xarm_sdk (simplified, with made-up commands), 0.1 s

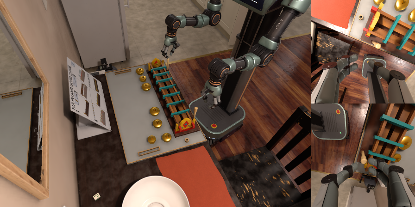R 435 -220 930, 4 -4 -100, 100 9 3, 24, tips 0 -21 146, 12 20 147, -12 20 147. L 523 260 967, -1 1 -100, 8 -100 -1, 24, tips 0 21 145, 12 -20 147, -12 -20 146. Base. Camera 1127 685 1800, -34 -53 -77, -84 54 0
right.set_servo_cartesian([434.5, -220.4, 929.7, 178.2, 2.3, 94.9])
right.set_gripper_position(159)
right.move_thumb(0.0, -20.8, 145.6)
right.move_index(11.5, 19.8, 146.5)
right.move_middle(-11.5, 20.0, 147.0)
left.set_servo_cartesian([523.0, 259.9, 967.0, -179.2, 0.3, 4.9])
left.set_gripper_position(159)
left.move_thumb(0.0, 20.9, 145.3)
left.move_index(11.5, -19.7, 146.6)
left.move_middle(-11.5, -19.7, 146.4)
base.move(0.0, 0.0, 0.0)

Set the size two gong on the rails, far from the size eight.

right.set_servo_cartesian([433.8, -220.7, 929.7, 178.2, 2.3, 94.9])
right.set_gripper_position(161)
right.move_thumb(0.0, -20.9, 145.6)
right.move_index(11.5, 20.3, 146.5)
right.move_middle(-11.5, 20.2, 146.9)
left.set_servo_cartesian([522.4, 259.7, 967.4, -179.2, 0.3, 4.9])
left.set_gripper_position(163)
left.move_thumb(0.0, 21.2, 145.7)
left.move_index(11.5, -20.3, 146.2)
left.move_middle(-11.5, -19.4, 146.6)
base.move(1.8, 0.5, 0.4)
